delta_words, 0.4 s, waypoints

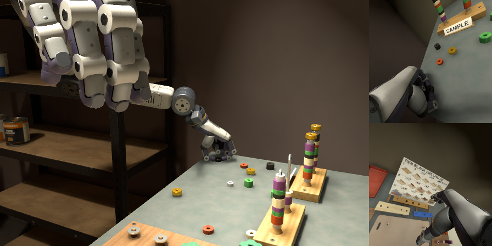R -74 32 257, 0 100 0, 69 0 -72, 96, tips 15 -12 123, 21 106 124, 4 106 125, -13 107 122, -28 104 102. L 103 392 1015, 0 100 0, -99 0 -16, 8, tips 17 -30 106, 18 -63 107, 6 -43 69, -10 -41 61, -21 -40 55. Camera 387, 0 25 97, 100 0 0

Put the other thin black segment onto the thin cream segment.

R down 1 away 1 tipaway 0 L right 2 up 8 near 4 close 8t501498499i501505499m500500496r500500497l500500497
